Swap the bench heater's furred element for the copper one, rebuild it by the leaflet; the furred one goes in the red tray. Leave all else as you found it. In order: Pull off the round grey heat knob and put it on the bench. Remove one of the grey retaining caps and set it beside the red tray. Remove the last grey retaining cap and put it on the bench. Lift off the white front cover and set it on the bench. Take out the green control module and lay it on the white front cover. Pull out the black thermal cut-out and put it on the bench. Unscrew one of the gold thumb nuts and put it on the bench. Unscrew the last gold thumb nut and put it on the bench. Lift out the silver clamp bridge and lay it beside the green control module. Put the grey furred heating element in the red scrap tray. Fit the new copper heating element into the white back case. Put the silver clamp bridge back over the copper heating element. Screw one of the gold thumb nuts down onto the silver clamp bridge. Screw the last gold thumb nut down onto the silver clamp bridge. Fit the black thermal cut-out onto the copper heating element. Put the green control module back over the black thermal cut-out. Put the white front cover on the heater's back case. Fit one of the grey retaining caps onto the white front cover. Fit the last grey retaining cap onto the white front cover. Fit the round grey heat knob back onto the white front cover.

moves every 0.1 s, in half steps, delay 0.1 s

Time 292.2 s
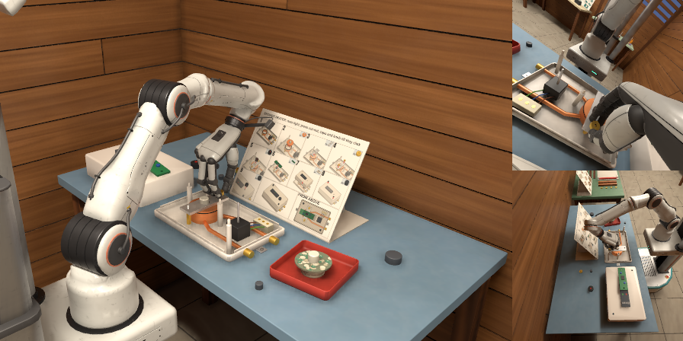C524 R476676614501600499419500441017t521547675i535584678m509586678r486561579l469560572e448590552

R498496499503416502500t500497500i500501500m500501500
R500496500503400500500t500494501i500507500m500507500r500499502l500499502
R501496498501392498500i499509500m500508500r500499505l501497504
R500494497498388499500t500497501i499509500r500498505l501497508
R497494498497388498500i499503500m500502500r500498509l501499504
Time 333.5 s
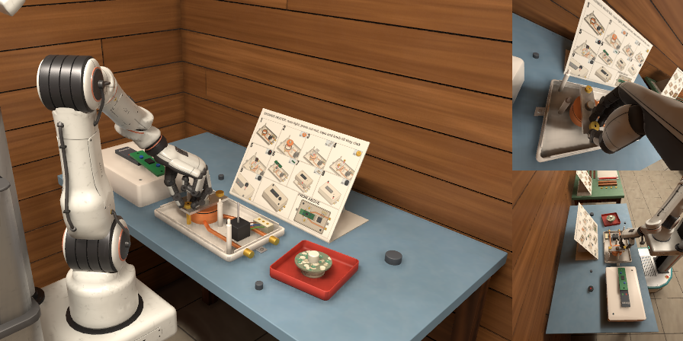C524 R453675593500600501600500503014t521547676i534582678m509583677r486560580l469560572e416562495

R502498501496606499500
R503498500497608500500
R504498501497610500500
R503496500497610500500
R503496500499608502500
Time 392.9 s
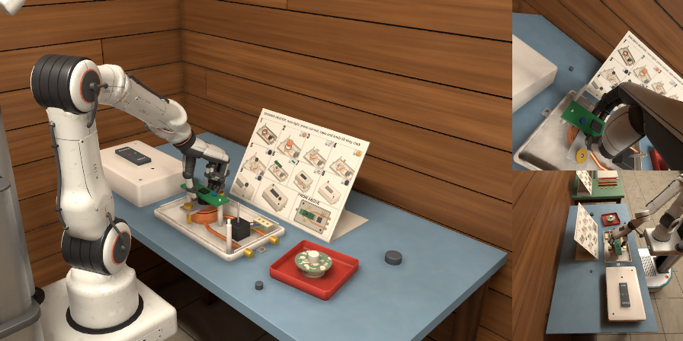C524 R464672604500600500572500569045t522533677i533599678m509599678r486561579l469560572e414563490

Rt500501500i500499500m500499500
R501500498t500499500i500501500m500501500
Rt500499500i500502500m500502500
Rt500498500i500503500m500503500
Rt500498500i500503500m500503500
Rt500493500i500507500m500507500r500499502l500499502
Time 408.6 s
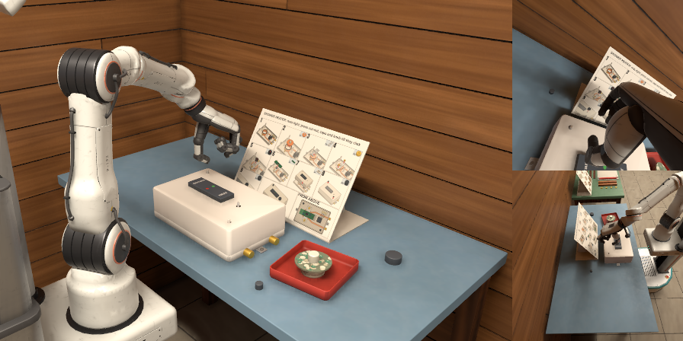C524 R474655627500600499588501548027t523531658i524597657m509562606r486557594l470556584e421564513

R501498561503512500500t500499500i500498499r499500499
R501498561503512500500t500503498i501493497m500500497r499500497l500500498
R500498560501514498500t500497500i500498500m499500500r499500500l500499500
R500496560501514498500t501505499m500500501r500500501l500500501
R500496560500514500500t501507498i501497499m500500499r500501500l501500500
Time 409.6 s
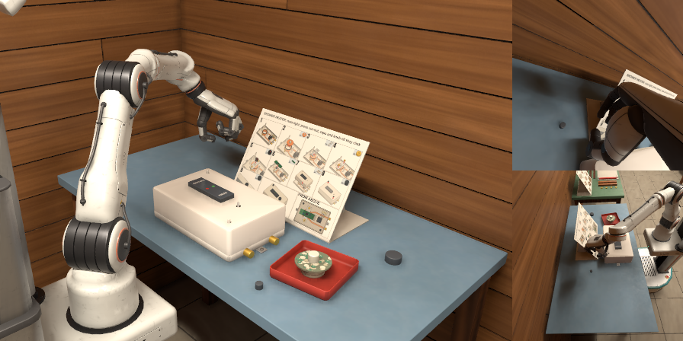C524 R474655662500600499598500522015t524541654i525592656m509562606r486557594l470555585e425581550

R500542530501504498500
R501552518502504497500
R500558513504504495500
R497556510504502495500
R497554510502502494500
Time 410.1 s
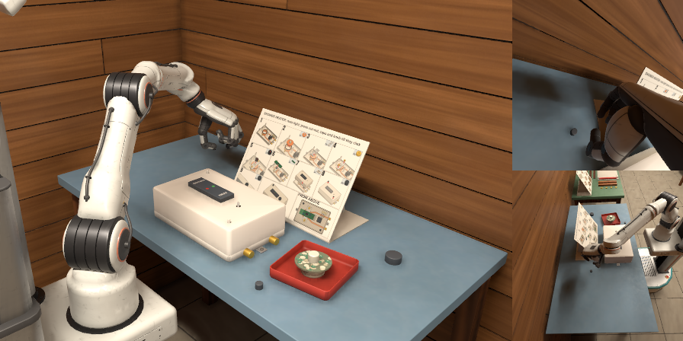C524 R474669670502600500598498518015t524541654i525592656m509562606r486557594l470556585e425588558

R498550509
R498544506502502497500
R499538504504504495500
R499536504
R500532503
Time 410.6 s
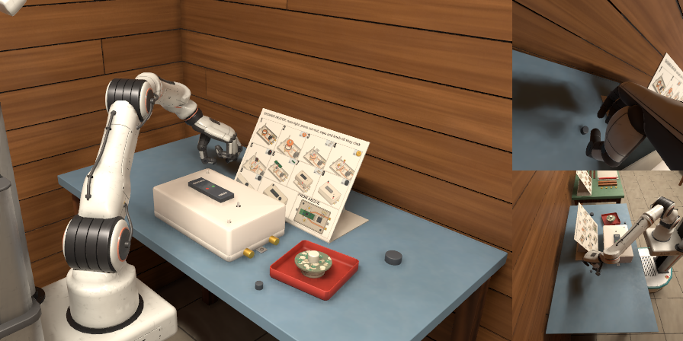C524 R473682673506600501599493515015t524541654i525592656m509562606r486557594l470556585e425593563

R502528501
R500520500500500500500
R500516500
R500512500
R500506497
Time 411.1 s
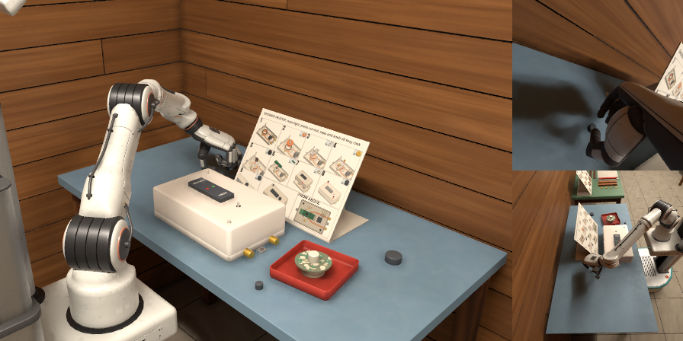C524 R474689674507600501599493515015t524541654i525592656m509562606r486557594l470556585e425596565

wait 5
R500496497
hold
R500496497
hold
hold
R500498497
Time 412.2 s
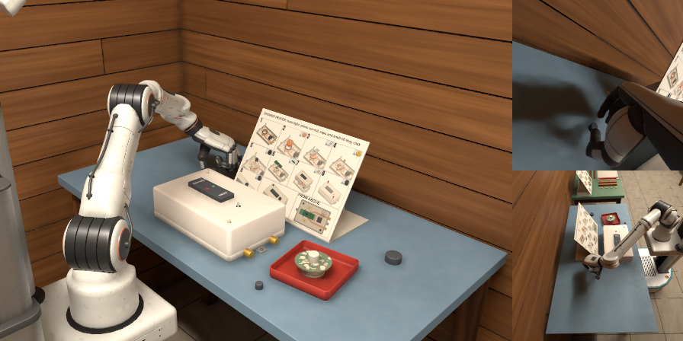C524 R473690673507600501599493515015t524541654i525592656m509562606r486557594l470556585e425596565

R498502496
R498506496
R500508497
R501508498
R501508496
R501506496
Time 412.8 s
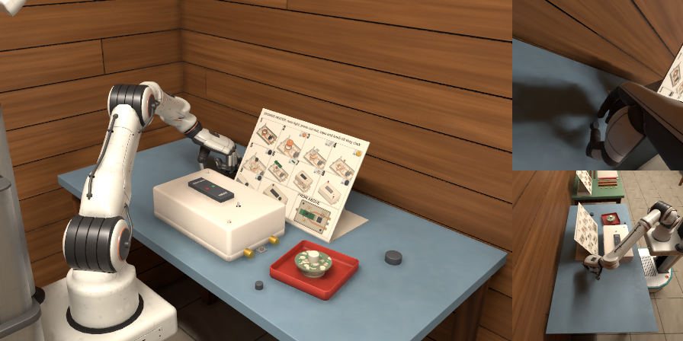C524 R473692673507600501599493515015t524541654i525592656m509562606r486557594l470556585e425596565

R500508497
R500508497
R500508497
R500508497
R500510497
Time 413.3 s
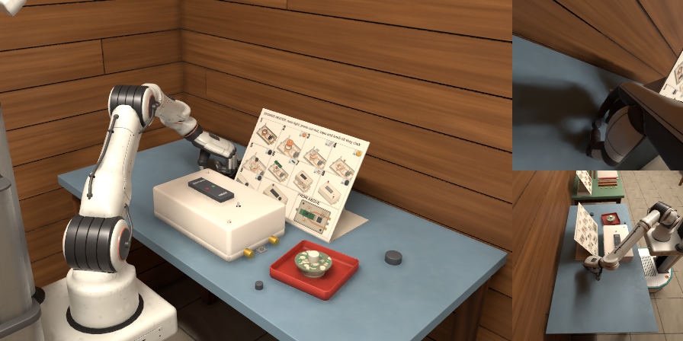C524 R473695673507600501599493515015t524541654i525592656m509562606r486557594l470556585e425597566

R501508498
R500496497
R501496496t501500501
hold
hold
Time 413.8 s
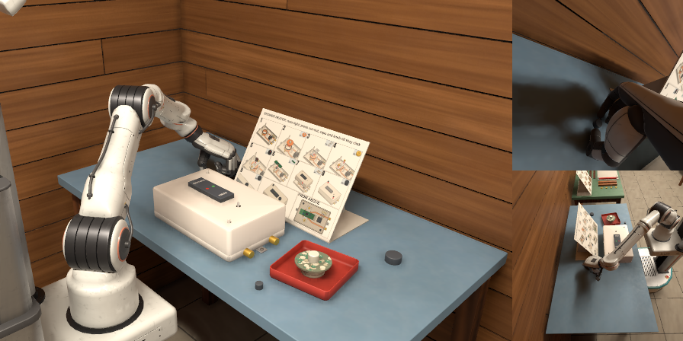C524 R473695673506600501599493515015t524541654i525592656m509562606r486557594l470556585e425597566

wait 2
R501498498500500497500t500504500i500496500
R501496498t500505500i500495500
R498496499500500500500
Ri501495500
Rt500501500i501495500
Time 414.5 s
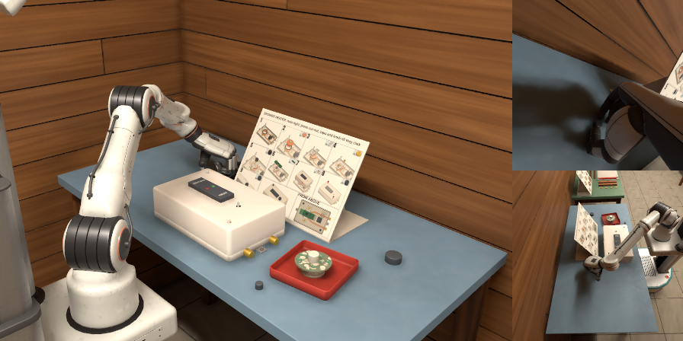C524 R473695673507600501599493515008t524545654i525589657m509561606r486557594l470556585e425597566

Rt500502500i501495500
Rt500503500i500495500
Rt500501499i500498499r500500499
Rt501505497i501494496m500500496r500500496l501500497
Rt501509495i502490494m500499495l501501496
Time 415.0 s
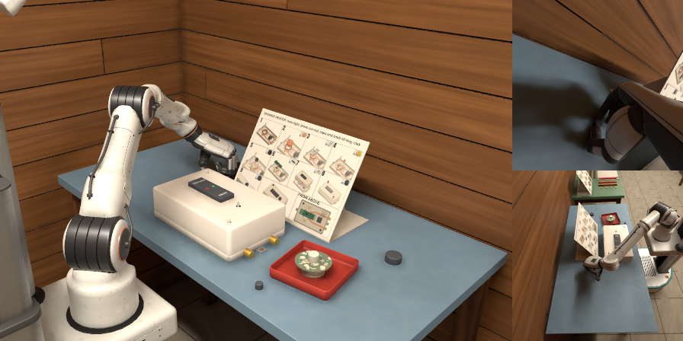C524 R473695673507600501599493515005t524546655i525584657m509561605r486557594l470556585e425597566

Rt501510496i502490495r500500496
R500492497t501511496i502489495m500500495r500500496l501501496
R500484497m500500495r500500496
R499466494r500501496l501501497
R500446490i501490496m500500496r500501496l500501497
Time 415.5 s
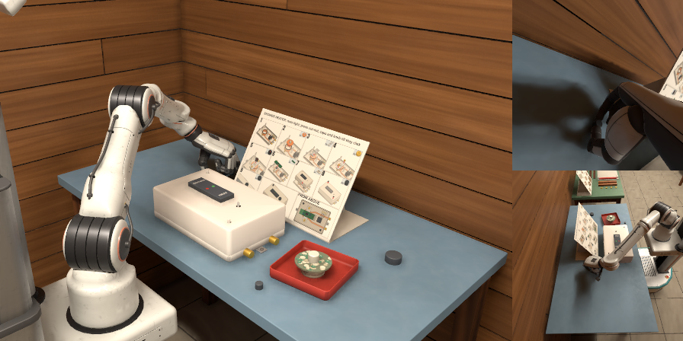C524 R473693673507600501599493515003t524547654i526582656m509561597r486557587l470557579e425596565

R497422480500502507500m500500496r500501496l500501497
R497408468498506513500
R494406448499510512500t502512495m500501496r500501496l500501497
R489416429498512506500
R482434411499514502500
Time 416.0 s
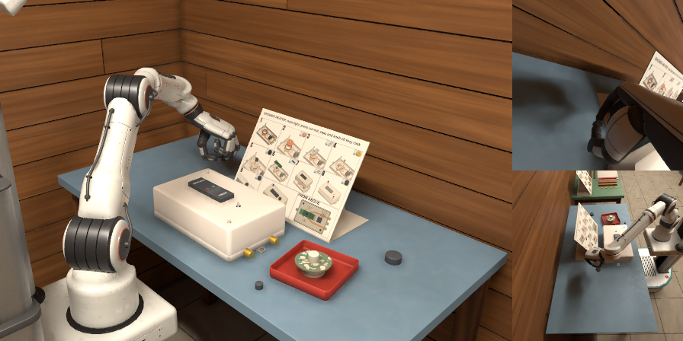C524 R472671664500600501600499510004t524547654i526583656m509562591r486558582l469559574e424584553

R479450399498518499500m500502498r499502499l500501499
R480468397497520498500
R481482400496518495500
R482498414496516492500r500502499
R485510431496514492500
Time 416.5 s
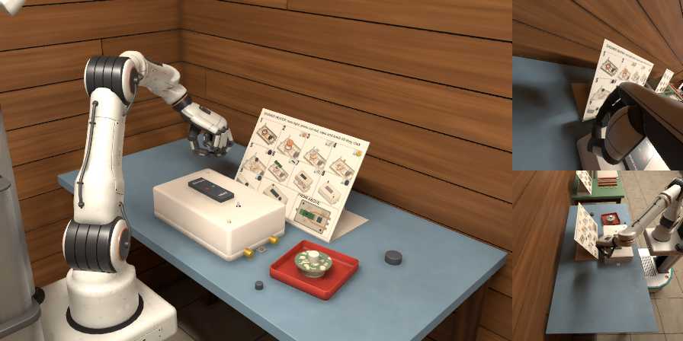C524 R467661638503600502600497494005t525547654i526583656m509564589r486560580l469560573e420571534

R491522458495508494500
R496528479
R499520492
R501506496
hold
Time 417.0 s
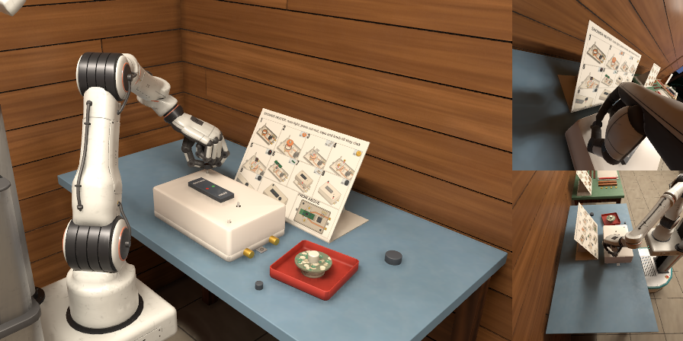C524 R465666631507600499599493489005t525547654i526583656m509564589r486561579l469560573e419570532

hold
R500500497
R500502497
R500504497
R500506497
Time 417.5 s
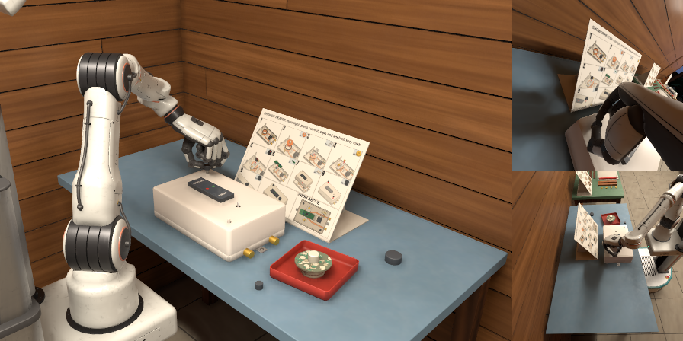C524 R465667631507600499599493489005t525547654i526583656m509564589r486561579l469560573e419570533

R501506498502500501500
R501506498
R501506496
R501506496
R500504497
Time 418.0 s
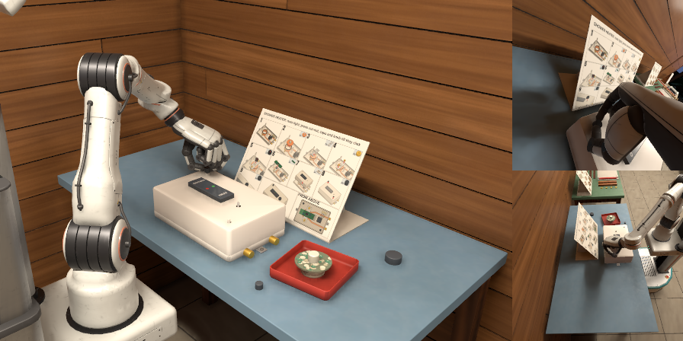C524 R465669631507600500599493489005t525547654i526583656m509564589r486561579l469560573e419571533

hold
hold
hold
Rt502519491i504483491m500500502r500499501l501499501
Rt503528485i505474484
R501500498t504529484i505474483m500500501l501499500
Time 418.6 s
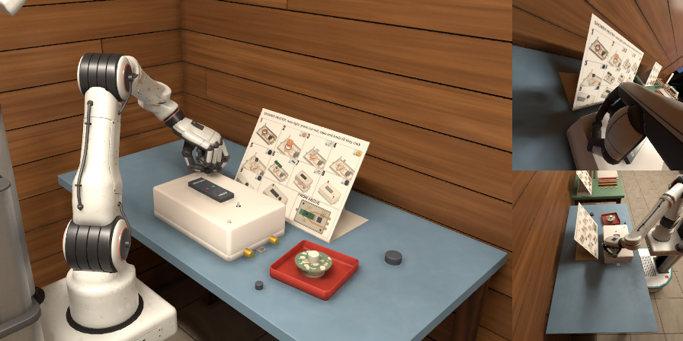C524 R465670631507600499599493489004t524548654i529582656m509564590r486560580l469559573e419571533

R501504498t505530484i503473483m500500499r499501499l500500499
R501510496
R501512496
R501514496
hold
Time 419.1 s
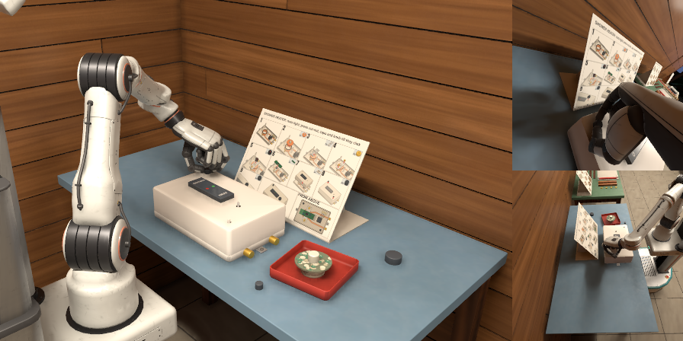C524 R465670631507600500599493489004t522548654i526582656m509564589r485561580l468559572e419571534

hold
R502506494
R502500494t505523489i504479489
R501498496t502508497i501492497
Rt500499500i500501500
Rt500499500
Rt500498499i500502499
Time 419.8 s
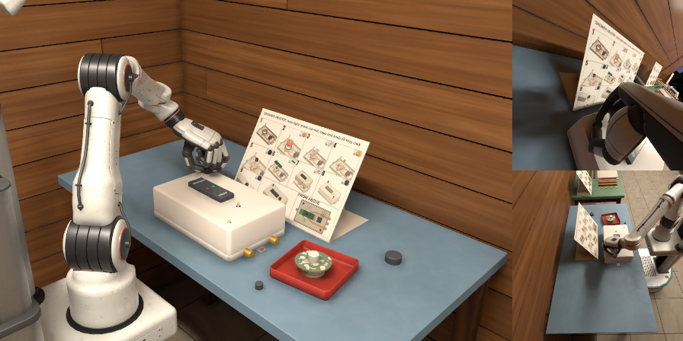C524 R465670631507600499599493489006t522546655i526583656m509564589r485561580l468559572e419571534

Rt500498499i500502499
Rt500495500i499507500m500499502r500499502l500499502
Rt501493501i499509500m500499508r500500505
R500498497t501496501i499507501m500497511r500499506l501497507
Rt501500500i499502500m500498510r500499504l501499504
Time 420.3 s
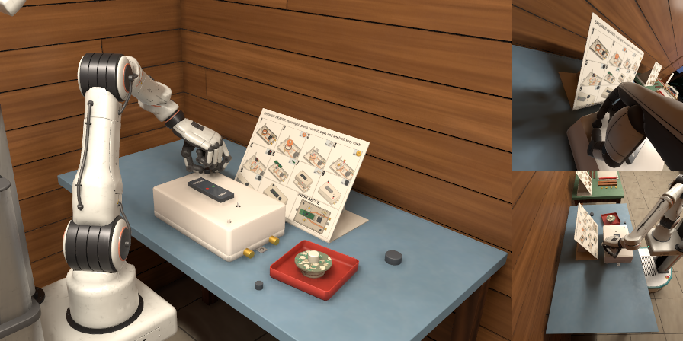C524 R465670631507600499599493489016t523540654i525592656m509562594r485560583l468558574e419571533

Rt501501500m500500508r501496506l502498507
Rt501501500r500498506l501499506
Rr500499506
R500496497m500500502r500500503
R500490497r500500502l501500501
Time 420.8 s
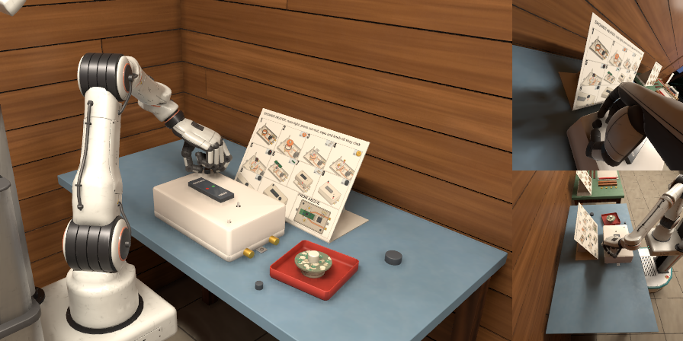C524 R465670631507600499599493489015t524541655i524593656m509562604r486558592l469555584e419571533

R501468496
R504448488500502500500r500500501
R519454449500512500500
R530476407500524503500
R539490382502532504500
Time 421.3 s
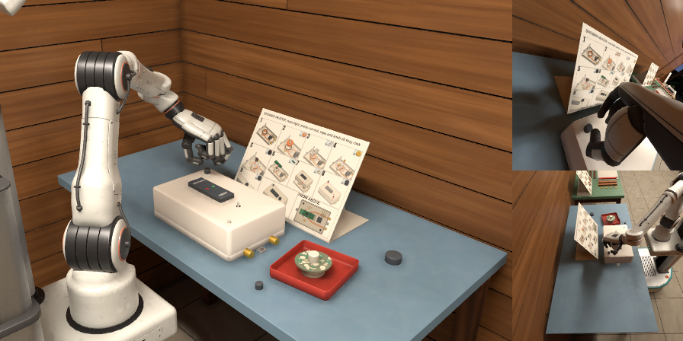C524 R468662623506600499598494483015t524541655i524593656m509561605r486557593l470555584e420567524

R541496376500532503500
R541500376499532502500
R541500376499534502500
R541500376498534503500
R541502373496534502500
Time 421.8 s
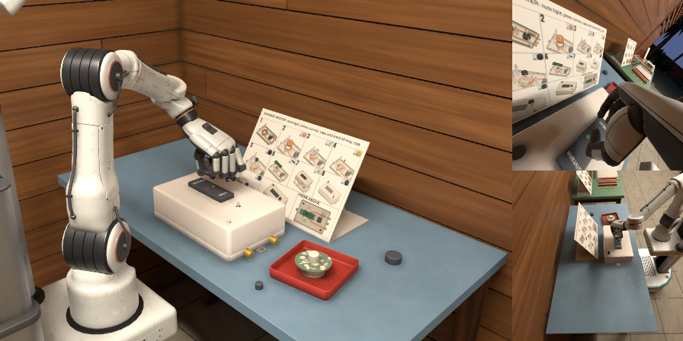C524 R479661591503600501589498454015t524541655i524593656m509561605r486557593l470555584e419563505

R542502371497534500500
R541500376499532502500
R541500376498534503500
R543502374496534502500
R540504377497534500500
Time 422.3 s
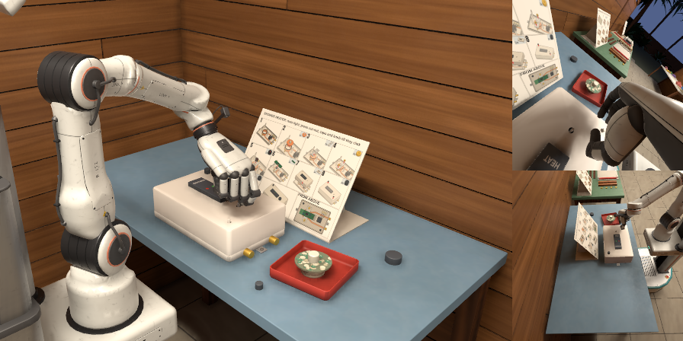C524 R490661557500600502571501429015t524541655i524593656m509561605r486557593l470555584e413563491

R540510375497534500500
R539524382496532499500
R537542388492530497500
R530566407488526496500
R520586430486520495500
